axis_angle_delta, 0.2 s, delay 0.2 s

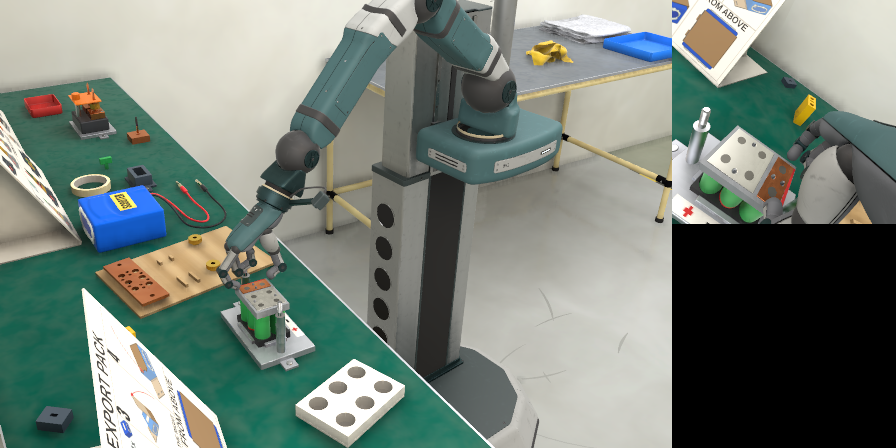R 142 -654 85, 17 -2 -99, -13 -99 0, 31, tips 16 16 108, 16 80 110, 6 45 62. Base. Camera 1048 -1199 776, -69 55 -48, 62 79 1

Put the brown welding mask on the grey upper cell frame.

position: -1.0 -0.5 2.6; rotation: -0.10 0.94 0.33 0.8; gripper: 4.0; thumb: 0.0 -0.7 0.8; index: 0.0 0.4 0.8; middle: 0.0 -0.2 0.9
